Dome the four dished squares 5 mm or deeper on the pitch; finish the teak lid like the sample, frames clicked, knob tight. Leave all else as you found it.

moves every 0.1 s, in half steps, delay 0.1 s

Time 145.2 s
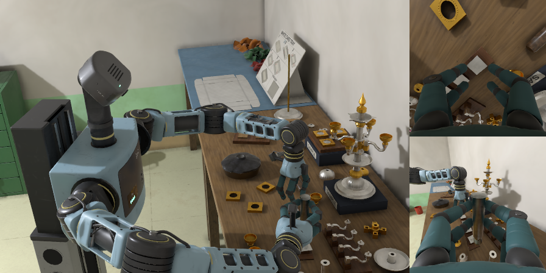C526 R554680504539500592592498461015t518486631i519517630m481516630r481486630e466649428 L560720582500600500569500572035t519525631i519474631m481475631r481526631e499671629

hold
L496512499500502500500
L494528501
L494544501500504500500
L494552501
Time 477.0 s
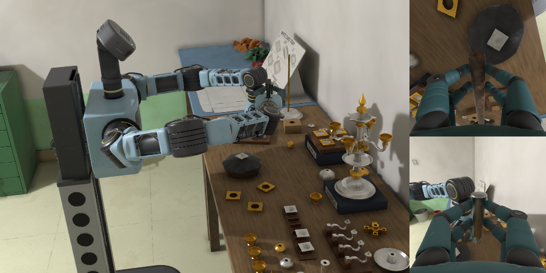C526 R550652627514503599599498486014t519486631i519517630m481516630r481485630e482635524 L543702659504600503411502546019t518517630i519482630m481485631r481519630e480663707

B545467499
B539472499
B532477500
B523483500
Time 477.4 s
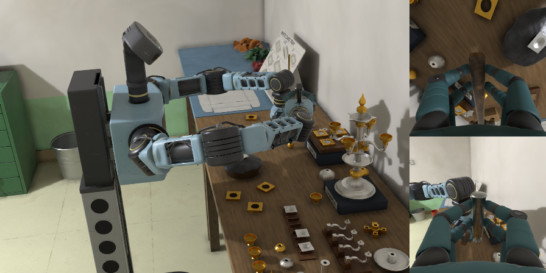C526 R570652615514503599599498486014t519486631i519517630m481516630r481485630e503635512 L563702647504600503411502546019t518517630i519482630m481484631r481519630e501663696

B513490500
hold
hold
hold
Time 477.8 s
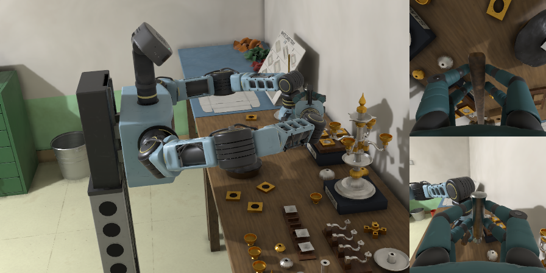C526 R575652613514503599599498486014t519486631i519517630m481516630r481485630e510635508 L568702644504600503411502546019t518517630i519482630m481484631r481519630e508663692

hold
hold
hold
hold
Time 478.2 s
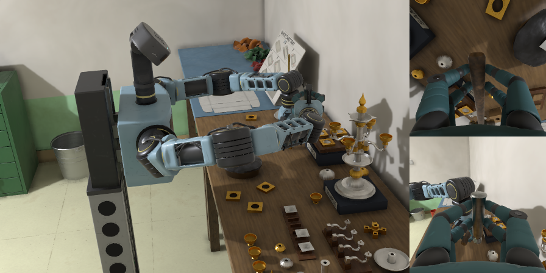C526 R575652613514503599599498486014t519486631i519517630m481516630r481485630e510635508 L568702645504600503411502546019t518517630i519482630m481484631r481519630e508663692

hold
hold
hold
R498472484 L498496500499500496500
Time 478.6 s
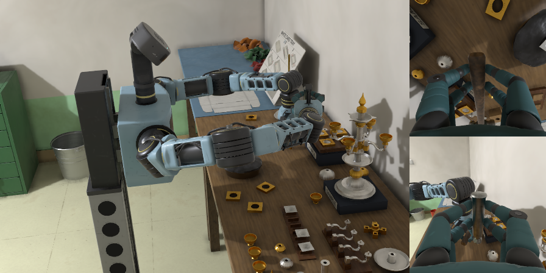C526 R575652613514503599599498486014t519486631i519517630m481516630r481485630e510635508 L568702645504600503411502546019t518517630i519482630m481485631r481519630e508663692

R501444466 L497496495499498496500
R502408442 L500496474500488498500
R504392432 L506498444502474500500
R503396434 L513512407502456502500
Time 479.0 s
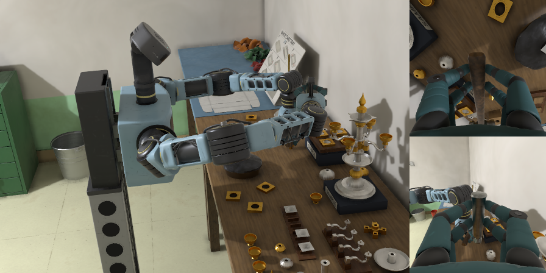C526 R575642607514503599599498486014t519486631i519517630m481516630r481485630e507632507 L569702643505600501410504543019t518517630i519482630m481485631r481519630e508663692

R504416444 L518532387500440502500
R503448466 L515568397500432502500
L511596425500432500500
L504602454500444500500
